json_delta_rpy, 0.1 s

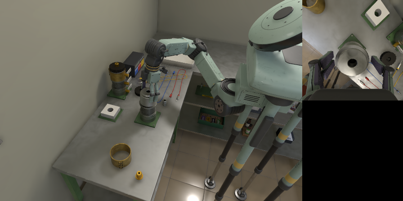R 619 67 177, 9 7 -99, 72 -70 2, 100. Base. Camera 367 806 822, 23 -71 -66, -95 -32 3

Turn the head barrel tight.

{"arm": {"position": {"x": -0.3, "y": -0.4, "z": -5.0}, "rotation": {"roll": -1.3, "pitch": 1.6, "yaw": 0.0}}}
